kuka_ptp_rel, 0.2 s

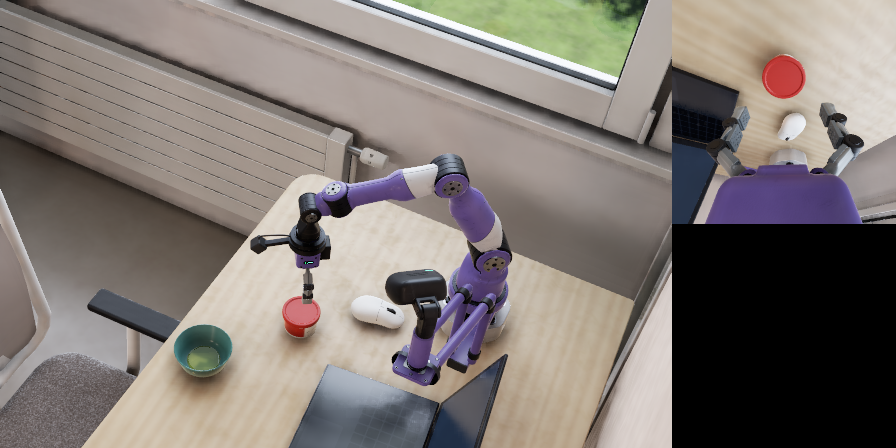R joints -34 23 88 0 69 0, 295 199 879, 0 0 -100, 56 -83 0, 82. Camera -193 1285 2300, 26 -64 -72, -89 -44 8

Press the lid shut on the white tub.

END
